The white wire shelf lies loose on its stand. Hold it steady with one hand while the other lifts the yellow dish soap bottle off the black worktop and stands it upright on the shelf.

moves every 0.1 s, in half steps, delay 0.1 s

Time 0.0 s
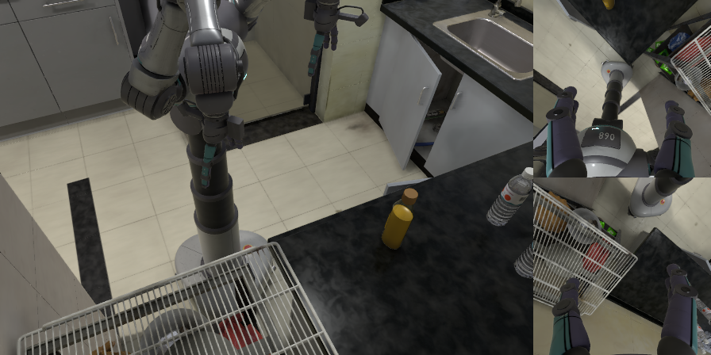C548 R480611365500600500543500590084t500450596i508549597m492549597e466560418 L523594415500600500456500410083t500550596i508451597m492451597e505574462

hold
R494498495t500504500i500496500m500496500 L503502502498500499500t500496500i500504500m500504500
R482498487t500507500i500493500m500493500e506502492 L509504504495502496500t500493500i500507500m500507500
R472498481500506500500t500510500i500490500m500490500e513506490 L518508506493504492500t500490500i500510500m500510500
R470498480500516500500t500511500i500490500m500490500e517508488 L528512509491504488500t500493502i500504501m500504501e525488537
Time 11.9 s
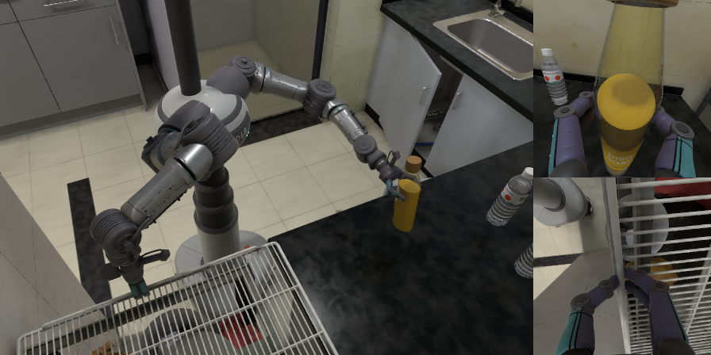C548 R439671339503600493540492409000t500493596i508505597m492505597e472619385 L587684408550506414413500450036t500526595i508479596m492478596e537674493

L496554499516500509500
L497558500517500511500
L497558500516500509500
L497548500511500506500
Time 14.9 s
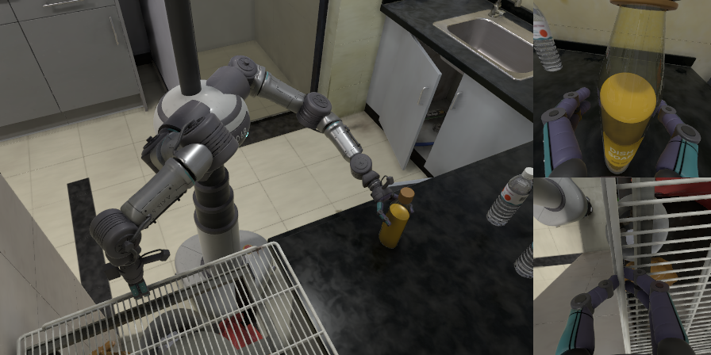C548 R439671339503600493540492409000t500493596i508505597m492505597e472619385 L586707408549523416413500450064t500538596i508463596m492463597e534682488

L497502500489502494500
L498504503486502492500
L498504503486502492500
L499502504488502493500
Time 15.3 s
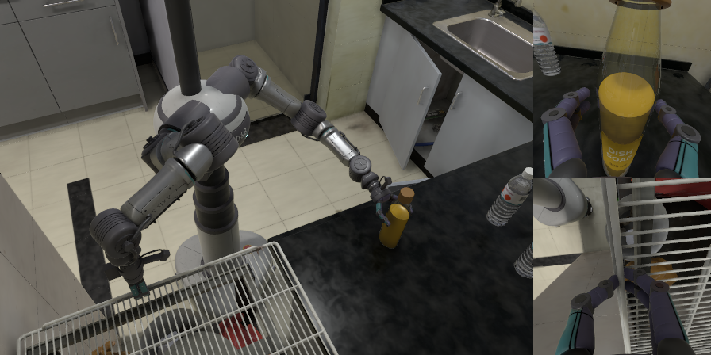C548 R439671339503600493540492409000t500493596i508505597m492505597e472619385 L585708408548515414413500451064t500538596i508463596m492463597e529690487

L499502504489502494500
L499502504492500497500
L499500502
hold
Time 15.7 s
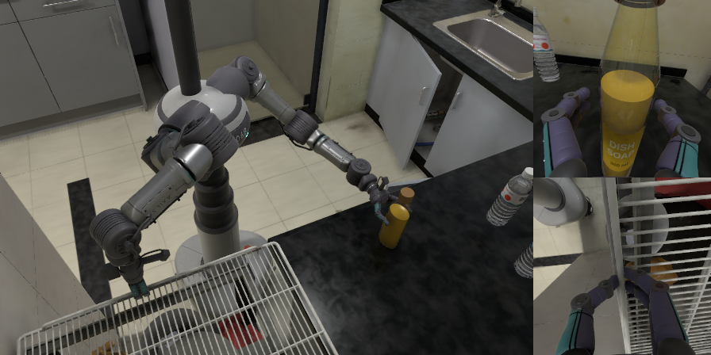C548 R439671339503600493540492409000t500493596i508505597m492505597e472619385 L585708409548506412412500452064t500538596i508463596m492463597e525696484

hold
L500498503498500499500t500494500i500505500m500504500e504496505
L499498504t500492500i500506500m500505500
Lt500494500i500506500m500505500
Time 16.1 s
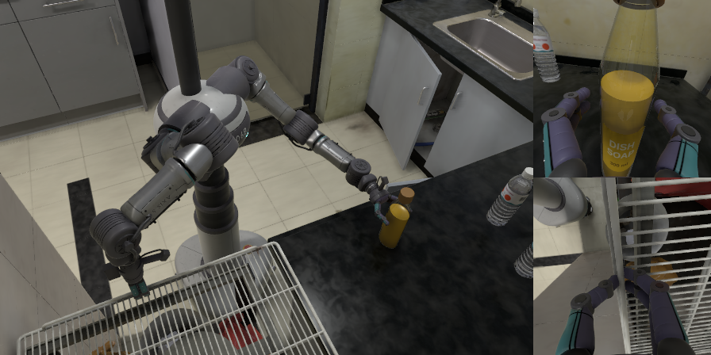C548 R439671339503600493540492409000t500493596i508505597m492505597e472619385 L585708409548505412412500452063t500537596i508464596m492463597e525695484

Lt500498500i500506500m500505500
Li500506500m500505500
Lt500499500i500506500m500505500
Lt500498500i500505500m500505500
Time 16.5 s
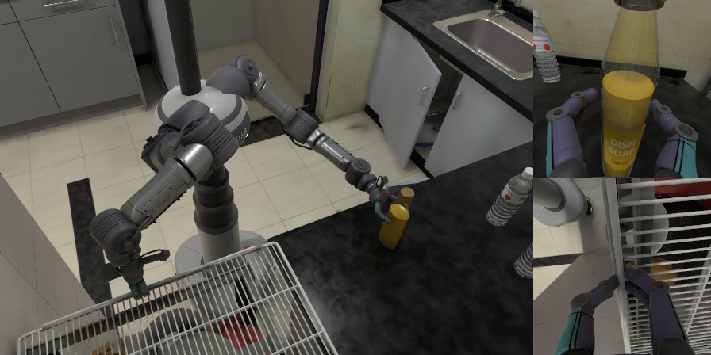C548 R439671339503600493540492409000t500493596i508505597m492505597e472619385 L585708410548505412412500452050t500532596i508471596m492469597e525695485

Lt500497500i500505500m500505500
Lt500496500i500505500m500505500
Lt500501500i500502500m500505500
Lt500501500i500499500m500505500
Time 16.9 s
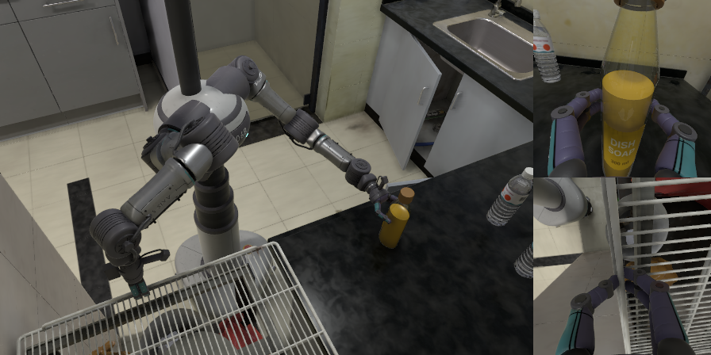C548 R439671339503600493540492409000t500493596i508505597m492505597e472619385 L585708410548505412412500452044t500531596i508476596m492475597e525695485

Lt500495500i500503500m500502500
Lt500485499i500509499m500507499
Lt500477496i500515497m500513497
Lt500477494i500517496m500516496
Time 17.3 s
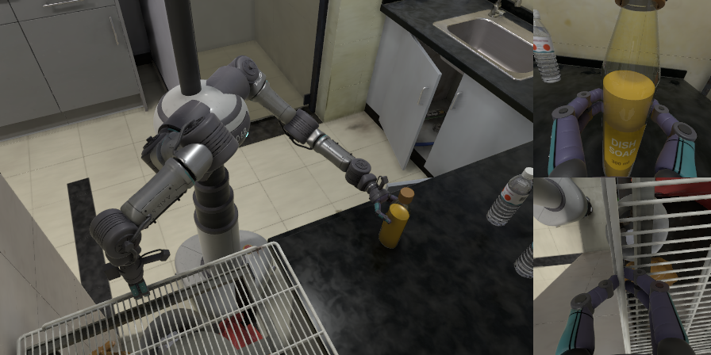C548 R439671339503600493540492409000t500493596i508505597m492505597e472619385 L585708410548505412412500452042t500530596i508477597m492476597e525695485

L499498502t500477494i500518495m500518495
L499492502i500519495
L502484501m500519495
L502466501
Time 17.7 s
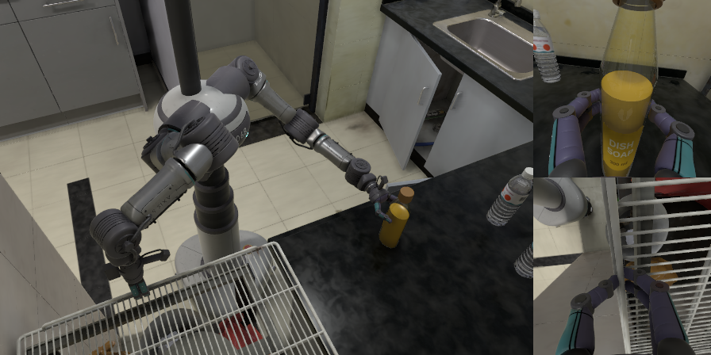C548 R439671339503600493540492409000t500493596i508505597m492505597e472619385 L585707410548505412412500452039t500527596i508477597m492477597e525695486

L500448500
L500434500
L500426500
L500428503
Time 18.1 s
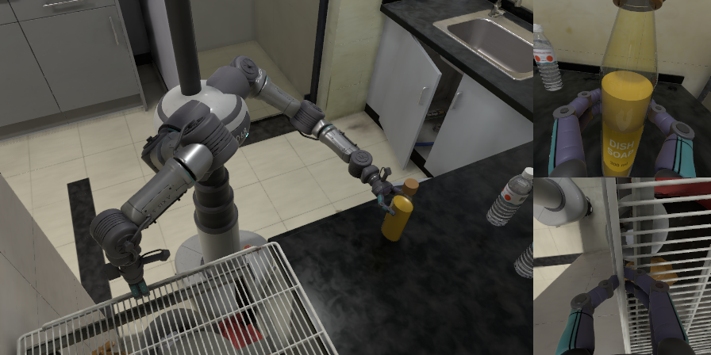C548 R439671339503600493540492409000t500493596i508505597m492505597e472619385 L585697409548505412412500452039t500527596i508477597m492477597e531689491

L500436503
L499454502
L499472502
L500486500
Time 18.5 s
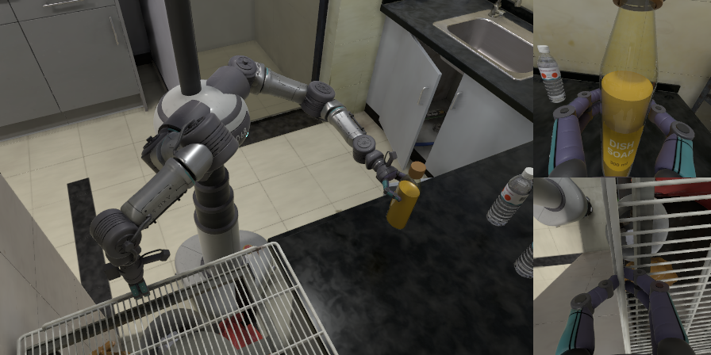C548 R439671339503600493540492409000t500493596i508505597m492505597e472619385 L585685410548505412412500452039t500527596i508477597m492477597e537676495

hold
hold
L499498502
hold
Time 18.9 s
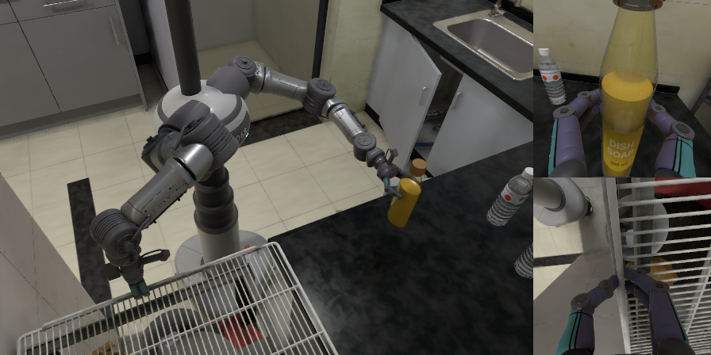C548 R439671339503600493540492409000t500493596i508505597m492505597e472619385 L585683410548505412412500452039t500527596i508477597m492477597e537675495

hold
hold
Le498508499
hold
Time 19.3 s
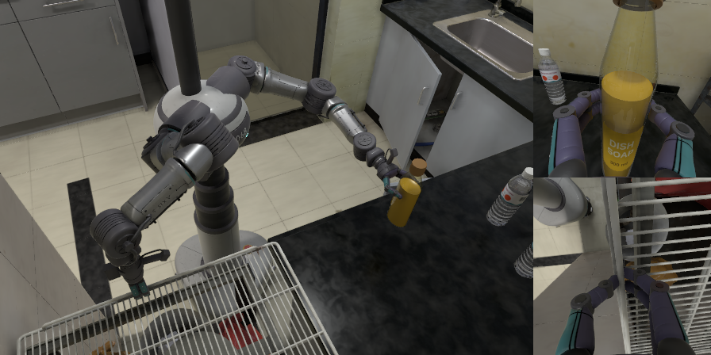C548 R439671339503600493540492409000t500493596i508505597m492505597e472619385 L585683410548505412412500452039t500527596i508477597m492477597e537675496

Le496512499
hold
L498498499
L496486499
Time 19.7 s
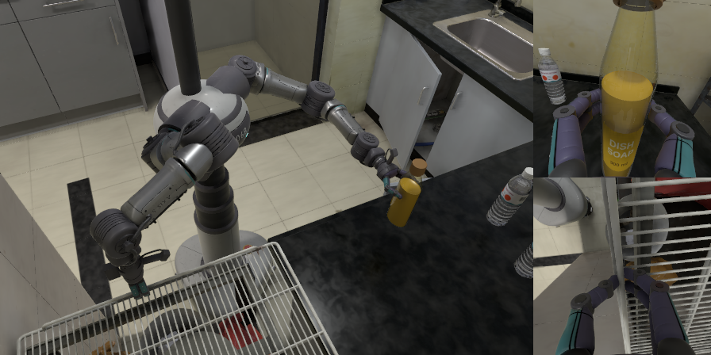C548 R439671339503600493540492409000t500493596i508505597m492505597e472619385 L585683410548505412412500452039t500527596i508477597m492477597e537677495

L492472497
L478456489500502500500e506476505
L461442475500506500500e507468500
L444436465500510500500e509458492
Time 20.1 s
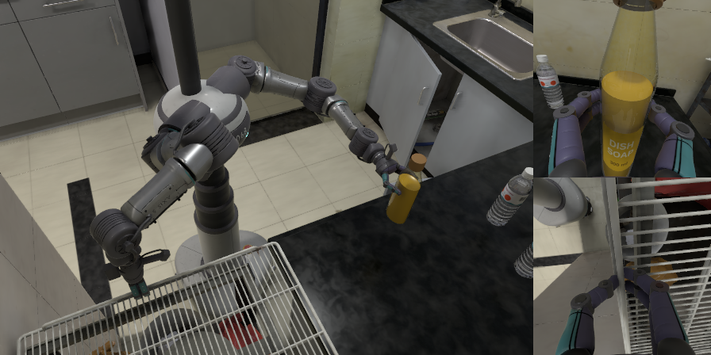C548 R439671339503600493540492409000t500493596i508505597m492505597e472619385 L582676408547505412412500453039t500527596i508477597m492477597e538673496

L430434457500514500500e507450488
L422436453500518500500
L422438451498518499500
L422442451498520499500
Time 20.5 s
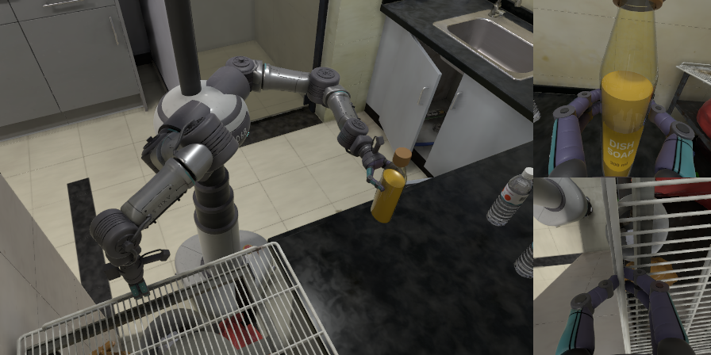C548 R439671339503600493540492409000t500493596i508505597m492505597e472619385 L566662398537505407407500463039t500527596i508477597m492477597e539663493

L419444451500522500500
L418446450500522500500
L419448448500522500500
L417450447500524500500
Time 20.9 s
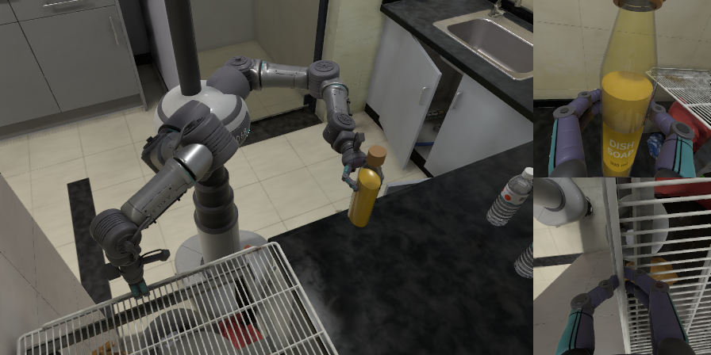C548 R439671339503600493540492409000t500493596i508505597m492505597e472619385 L548651387521505402402500479039t500527596i508477597m492477597e538653485

L416452449500524500500
L416454449500522500500
L414458447500522500500
L411464445498522499500
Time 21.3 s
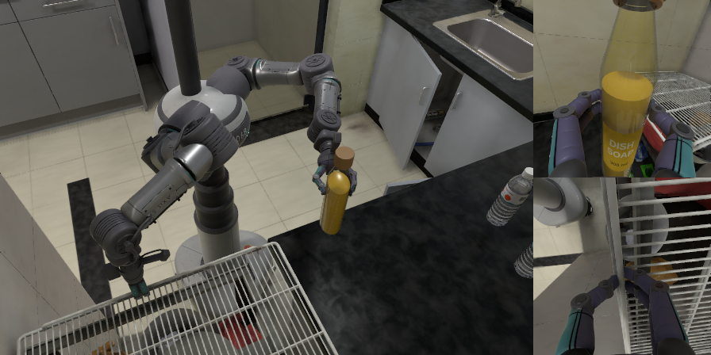C548 R439671339503600493540492409000t500493596i508505597m492505597e472619385 L530641375504505400400500496039t500527596i508477597m492477597e532642475

L411468445498520499500
L411478442500518500500
L411488445500516500500
L419506451500514500500
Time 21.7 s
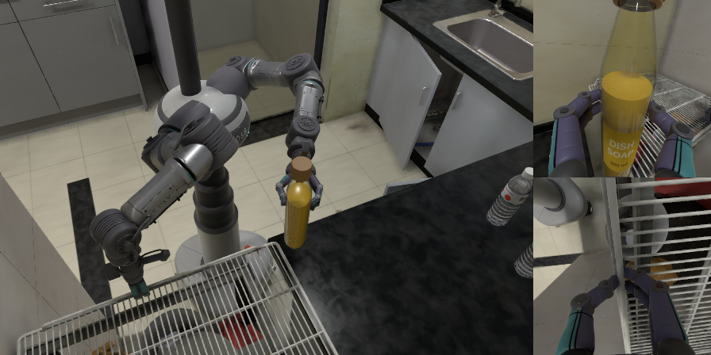C548 R439671339503600493540492409000t500493596i508505597m492505597e472619385 L510636362489505401401500511039t500527596i508477597m492477597e520635462

L432522458500512500500
L455530470
L472534484e500548480
L488532493500502500500e511552488
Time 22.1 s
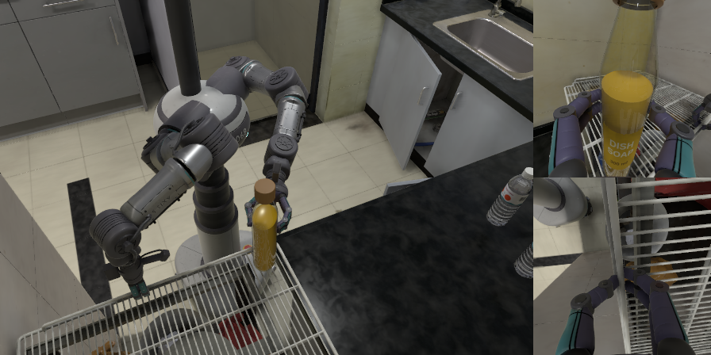C548 R439671339503600493540492409000t500493596i508505597m492505597e472619385 L497640354482505402402501518039t500527596i508477597m492477597e510638452

L496528499500502500500e512540494
L499522502
L500514503
L500508500
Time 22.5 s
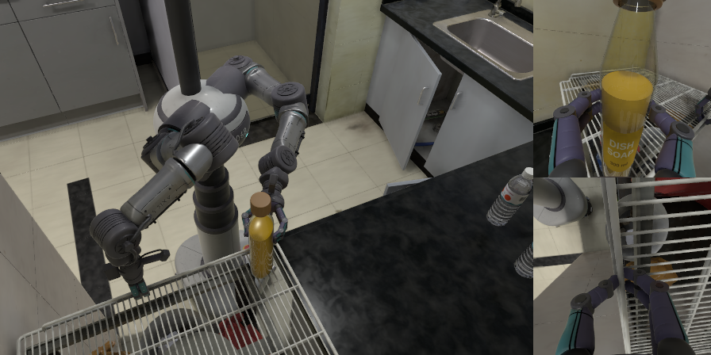C548 R439671339503600493540492409000t500493596i508505597m492505597e472619385 L496646353482505402402500518039t500527596i508477597m492477597e513647450

L500502500
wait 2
Lt500485497i500512497m500512497
L499500502t500497500i500503500m500503500
Lt500501500i500499500m500499500
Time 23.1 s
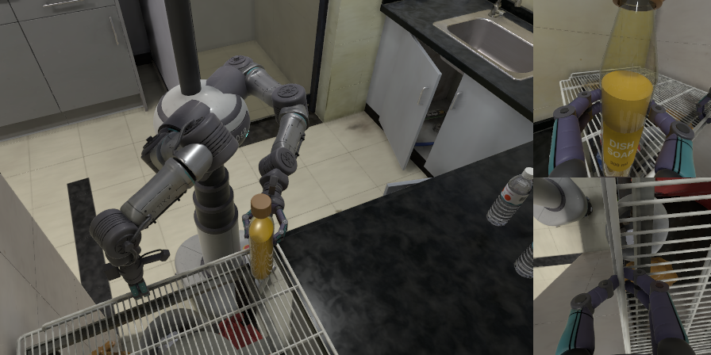C548 R439671339503600493540492409000t500493596i508505597m492505597e472619385 L496647353482505402402500518039t500527596i508477597m492477597e513648450

hold
Lm500499500
Lt500501500i500499500
Lt500503500i500497500m500497500
Lt500507500i500491500m500491500
Lt500509500i500488500m500489500
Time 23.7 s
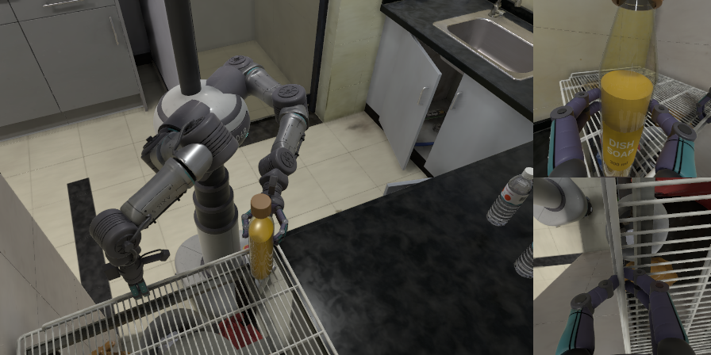C548 R439671339503600493540492409000t500493596i508505597m492505597e472619385 L496647353482505402402500518047t500531596i508473597m492473597e513648450

Lm500491500
Lt500503500
hold
hold
Lm500499500
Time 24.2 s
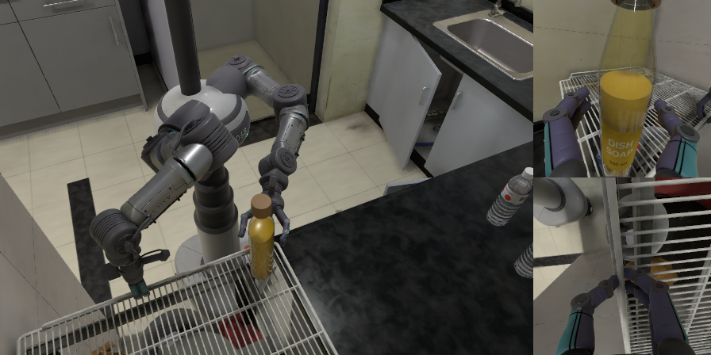C548 R439671339503600493540492409000t500493596i508505597m492505597e472619385 L496647353482505402402500518065t500538596i508462597m492463597e513648450

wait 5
L500500503
hold
hold
Ri500493497m500493497 L501500508
